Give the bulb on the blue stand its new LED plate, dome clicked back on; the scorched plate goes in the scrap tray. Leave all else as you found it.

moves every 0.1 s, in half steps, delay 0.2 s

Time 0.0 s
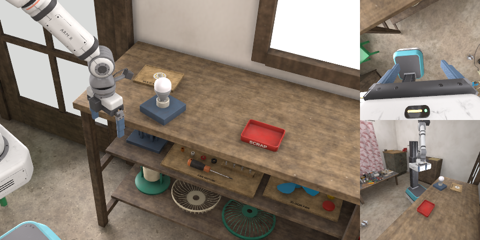C540 R451730513501600500572500430110e391601499

hold
B501500497
B505500490
B509500477
B513500463
R502500499 B518499449
B523498436
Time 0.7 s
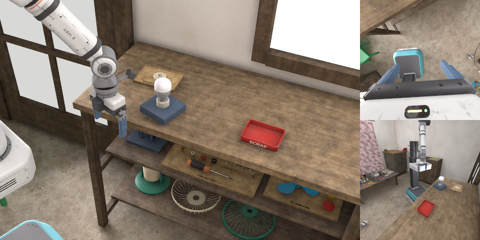C540 R454730512501600500569500428110e394601500

R502502499 B526498424
B529498414
R499498498 B532496405
B534494398
B533495395
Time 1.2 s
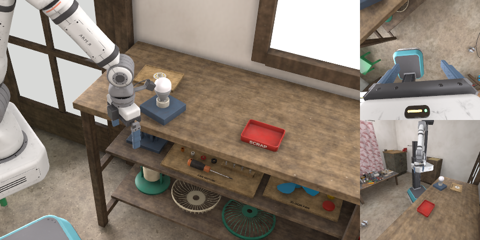C540 R467730501501600500555500417110e404602500

B534492395
B538487407
B535492417
B532492422
B532487435
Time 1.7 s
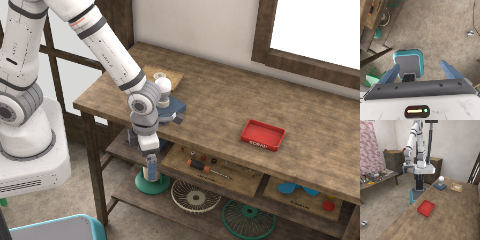C540 R483730469500600500520500402110e425602492

B527488437
B523488441
B522484458
R506506495 B518483465
B512484471
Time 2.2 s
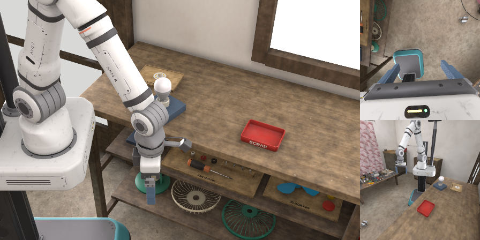C540 R489730449501600500497500400110e437601484

B508482484
B503481495
hold
hold
R500498500
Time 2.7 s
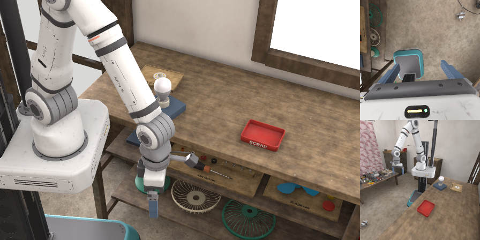C540 R490730444501600500490500400110e441602482

hold
hold
hold
hold
R500498518500492500466 B500500500
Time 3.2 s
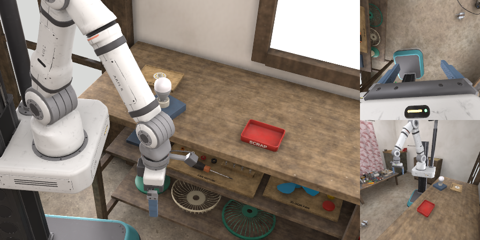C540 R490730444501600500490500400110e441601482

R500496538500486500500
R501494558500484500500
R497490572500484500500
R497488588500484500500
R500488598500482500500
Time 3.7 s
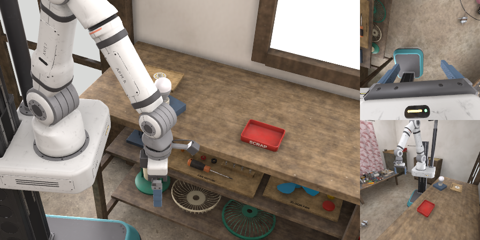C540 R490729455501600499502499400110e439600488

R499488604503482500500
R498488605503484500500
R499488604501484502500
R499488604500482500500
R499488604502482499500
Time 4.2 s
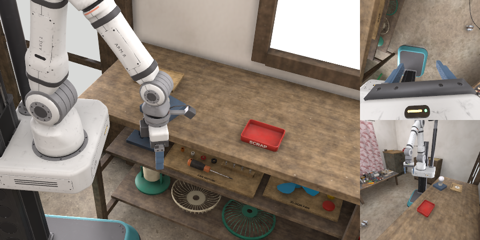C540 R490726480500600499516499401082e432597497

R500488605503484500500
R500488605503484500500
R500490605501484502500
R500490605501482502500
R503490606503482500500
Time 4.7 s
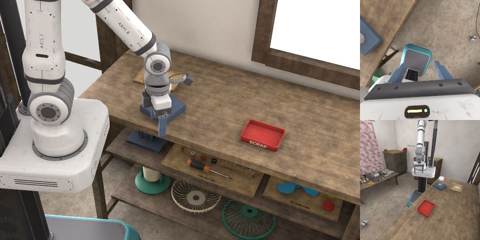C540 R489722512500600499533499406076e426596504

R503488606503484500500
R500488605500484500500
R500490605500482500500
R502490607503482500500
R502490607503484500500
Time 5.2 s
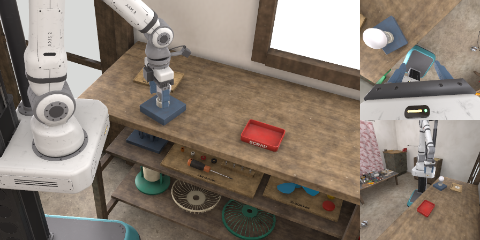C540 R489720537501600499546498411076e428597508

R500492605501484502500
R501492600501484502500
R503494590503482500500
R502496573503482500500
R501498556500484500500
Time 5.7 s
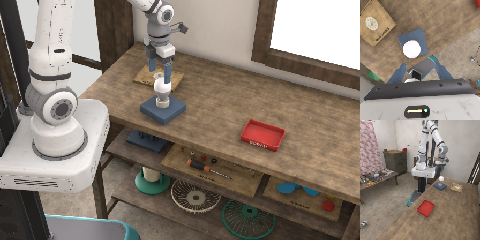C540 R489717565500600499560499420076e434599518

R502500537500484500500
R501502520501484502500
R499502508
R500500503502496499500
hold
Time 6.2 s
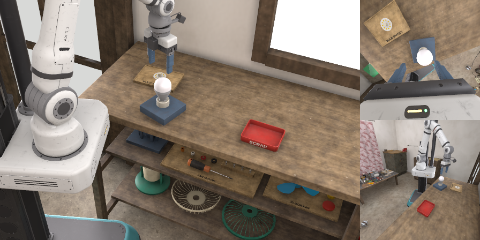C540 R489717576500600500571500430076e437601525

R500500500500500500500
hold
hold
hold
R502504493
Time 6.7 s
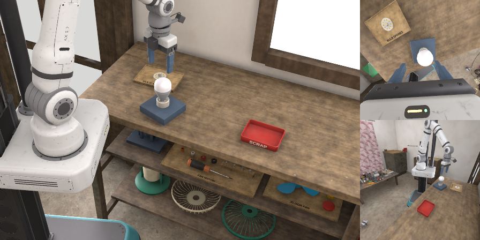C540 R489718576500600500572500430076e437601525

R506510488
R509518485
R509526482
R506536485
R504542489
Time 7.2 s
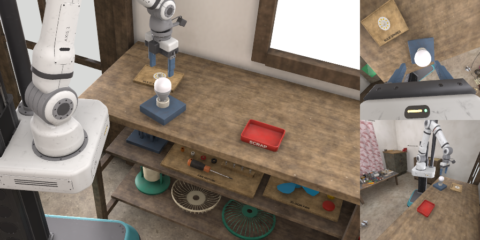C540 R491721573500600500572500430076e439602525

R503542495
R502540499
R500532500
R500524500
R500516500
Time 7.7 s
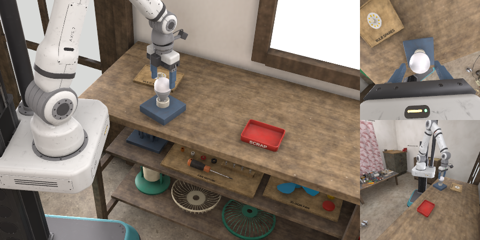C540 R492731572500600500572500430076e444604529

R500510500
hold
hold
hold
hold
hold
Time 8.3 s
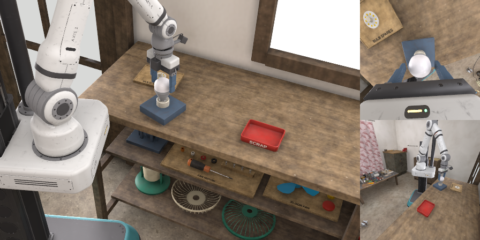C540 R492735572500600500572500430076e446605531

R500500500500500500491
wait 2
R500500500500500500491
hold
R500498500500500500491
hold
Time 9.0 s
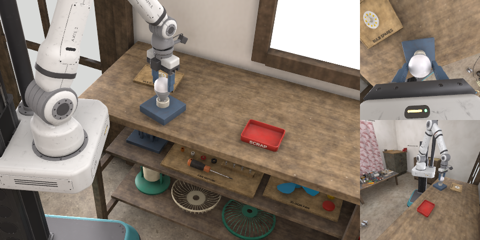C540 R492735572500600500572500430059e446605531

hold
R500496500501500502500
R500494500504500505491
R500488500507500505500
R500484500
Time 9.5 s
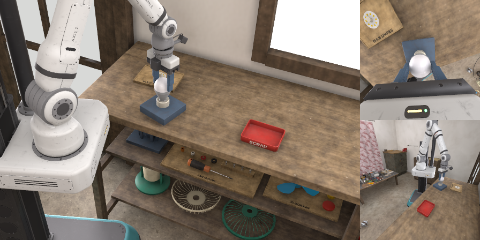C540 R492734572499600501572501430056e446605531

R500474497501500502500
R503462497
R518462488
R541472472
R564494461499500498500
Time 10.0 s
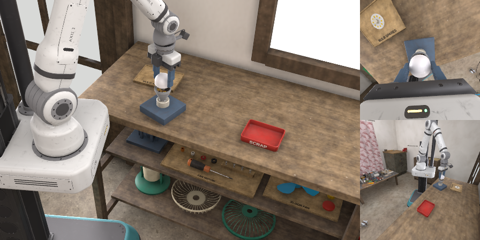C540 R492727572497600503572504430056e443603526

R574520455
R573542454496500498500
R567556456
R559568462
R550580470500500497500
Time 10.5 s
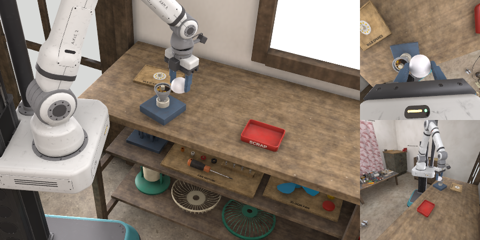C540 R508729562498600502571503430056e452606526

R538582477499500496500
R525578483
R512568490
R506556495499500498500
R502538499
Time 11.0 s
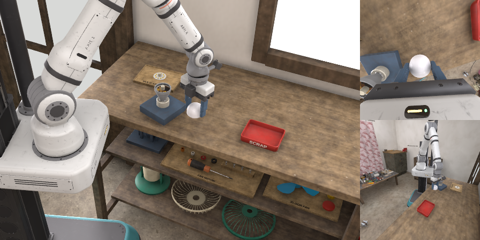C540 R520750554499600501571501430056e470617529

R498520501
R498508501
hold
hold
R500500500
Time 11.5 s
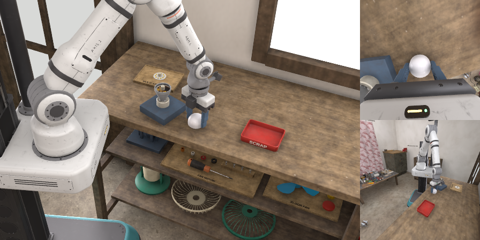C540 R521759553500600500572500430056e476622532

hold
R500500500500500500510
hold
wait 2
R500490500
R500476500
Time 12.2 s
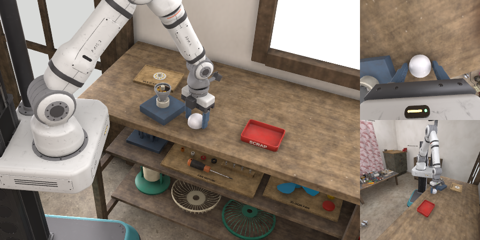C540 R521759553500600500571500430066e476622532

R500456500
R498440501
R489428506
R479420512
R465418521
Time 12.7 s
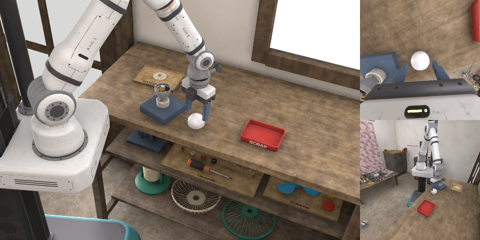C540 R521749554500600500571500430066e471617529

R451426529
R441440538
R433454544
R430468544
R432482543
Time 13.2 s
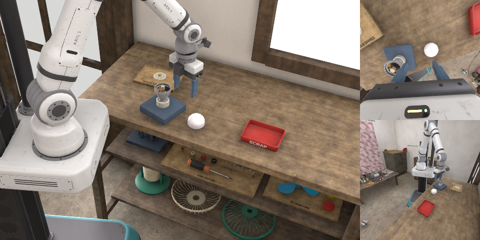C540 R507729563500600500571500430066e450605526

R439496536
R453506531
R470512520500500500500
R485512510
R494510502
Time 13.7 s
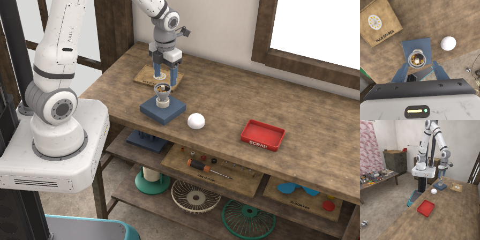C540 R492728571500600500571500430066e443603528

hold
R500500500
hold
hold
R500504500500500500460
R500508500500500500460
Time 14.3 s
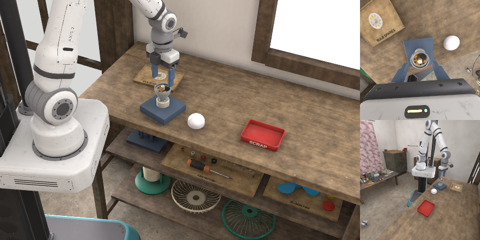C540 R491729572500600500571500430066e443603528

R500512500500500500460
R500514500500500500467
R500514500
R500516500
R500516500
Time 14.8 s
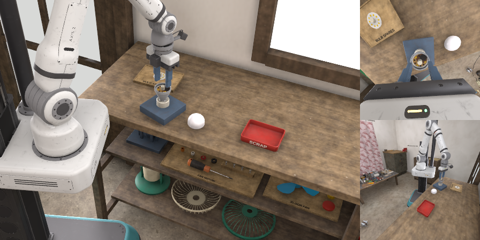C540 R491732572500600500571500430034e445604530

R500516500
R500512500
R500508500
R500504500
hold
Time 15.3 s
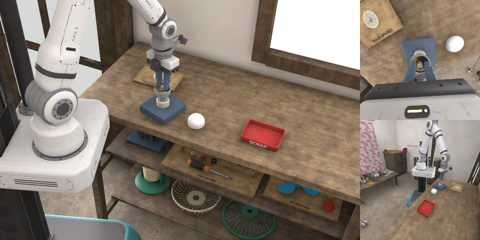C540 R491736572500600500571500430023e447606532

hold
R500500500500500500485
hold
hold
hold
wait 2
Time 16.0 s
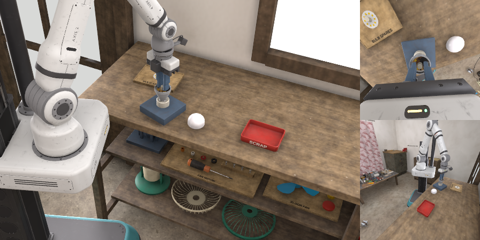C540 R492736572500600500571500430014e447606532

R499498498
R499492498
R500482500
R502468499
R507456497
R528454487
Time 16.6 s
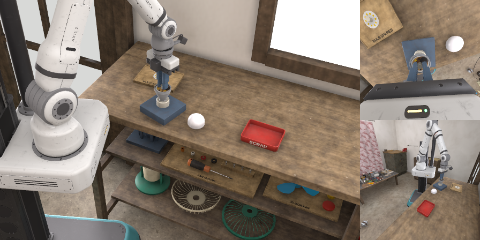C540 R491733572500600500571500430013e445604530

R555458479
R580476469
R594494460
R600510458
R601516456
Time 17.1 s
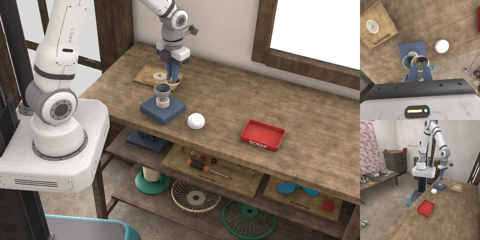C540 R505724566500600500571500430013e449605526

R600522458
R598526459
R598530459
R598532459
R597534460500500500500
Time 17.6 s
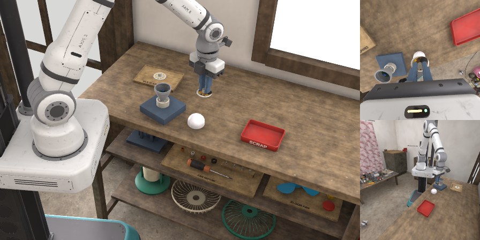C540 R529728556500600500571500430013e464611525

R595538462
R595540462
R594540460
R588540462
R577540468
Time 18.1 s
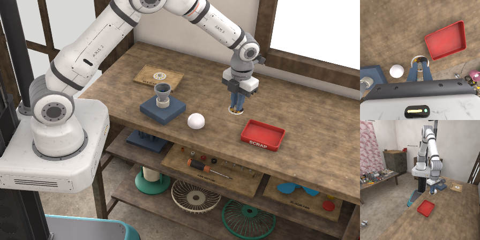C540 R558739544499600500572501430013e487629522

R562536475
R546530481
R528522487
R513516494
R506506498
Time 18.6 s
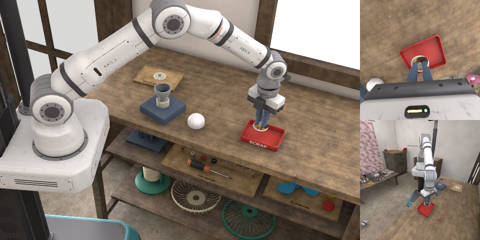C540 R576749537499600500571500430013e498643520

hold
R500500500
hold
hold
R498508501
R498516501
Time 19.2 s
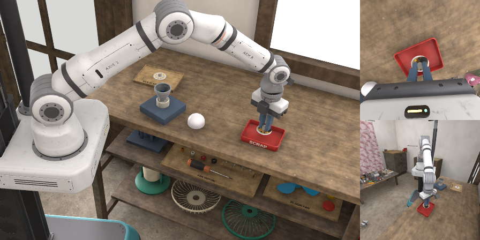C540 R577750536500600500572500430013e499644520

R500526500
R500530500
R500528500
R499524498
R500514500
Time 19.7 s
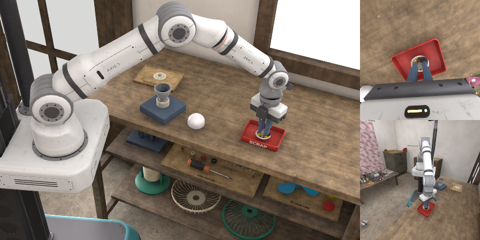C540 R577757536500600500572500430013e501647521

R500506500
R500502500
hold
hold
R500502500500500500519
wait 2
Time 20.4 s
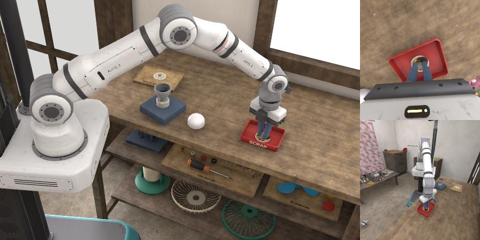C540 R577759536500600500572500430013e501648521

hold
hold
hold
R497490500
R497470500
R494450505
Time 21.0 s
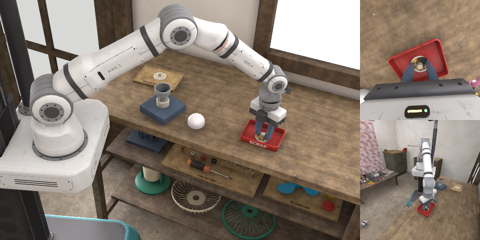C540 R577759536500600500572500430032e501648521

R487434513
R471428528
R452430549
R435442563
R427456572
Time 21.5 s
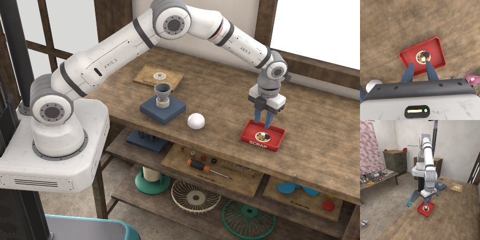C540 R574746539500600500572500430032e496639521

R424470575
R422482576
R421490577
R419494578
R419498578
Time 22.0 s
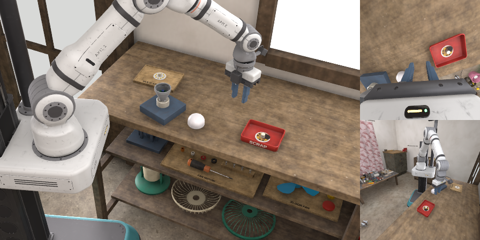C540 R552735560500600500571500430032e479624531

R421502577
R421506577
R421508577
R422510579
R421514577
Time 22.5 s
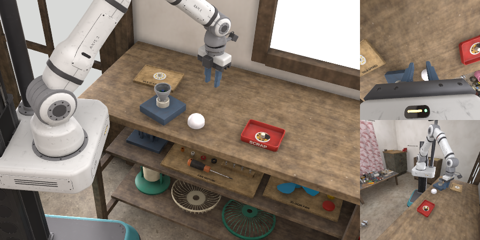C540 R530735582500600500571500430032e468620541

R421518577
R422518576
R422520576
R422522576500500500500
R427524572
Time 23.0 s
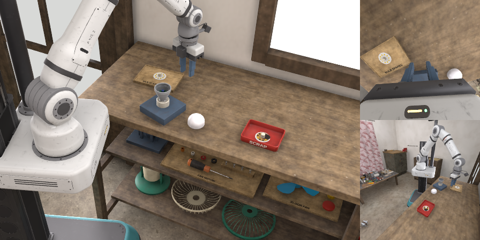C540 R509740602500600500571500430032e459621552

R433526567
R444524555
R457522542
R471518528
R484512515
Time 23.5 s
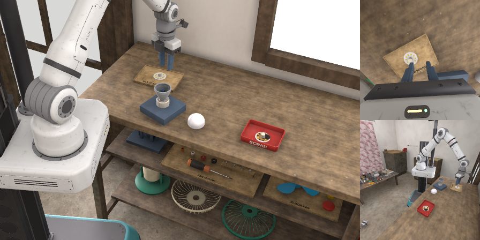C540 R491746620500600500571500430032e453626563

R492508506
hold
hold
hold
R498506501
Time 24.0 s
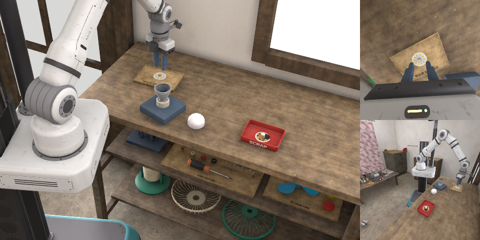C540 R488749623500600500571500430032e452627565

R494516502
R494524502
R496530501
R498530501
R500526500
R500516500
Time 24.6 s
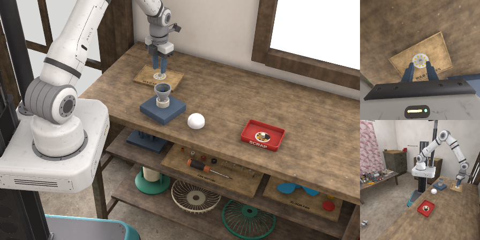C540 R487755624500600500571500430032e453630568

R500508500
hold
R500500500
hold
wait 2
R500500500500500500476
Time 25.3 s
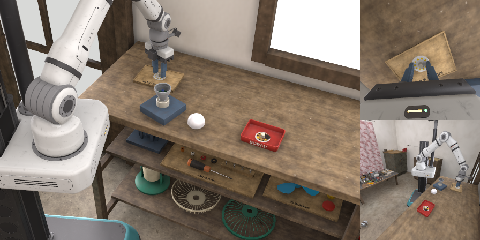C540 R487758624500600500571500430032e454632569

hold
hold
hold
hold
hold
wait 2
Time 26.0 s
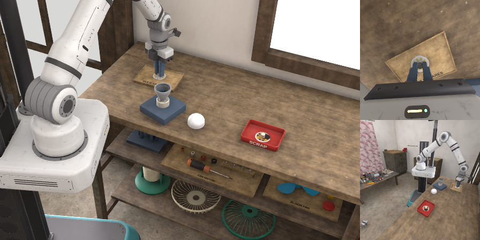C540 R487758624500600500571500430013e454632569

R499492498
R500476497502500499500
R500458490503500497500
R502446477505500496500
R504438461503500495500
R506432441503500495500
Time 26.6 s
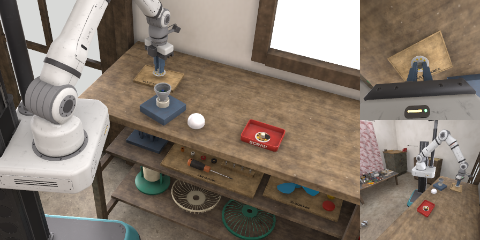C540 R487750621502600502571500430013e452626564

R506434425506500495500
R506438418506500495500
R506446415505500493500
R508452414505500493500
R508458408503500495500
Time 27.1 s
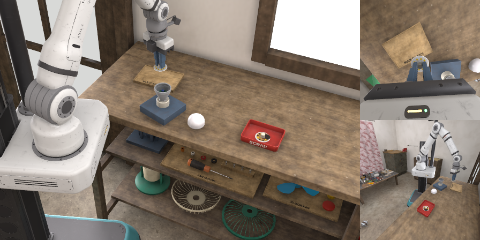C540 R489733602507599508571500430013e445610544

R508464406503500495500
R507476410505500493500
R506490415506500495500
R505508434505500496500
R504526461
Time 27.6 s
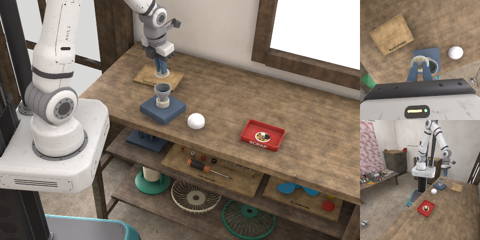C540 R491725580512598513572500430013e438602527

R502532483500500497500
R501524494
R499512498
hold
hold
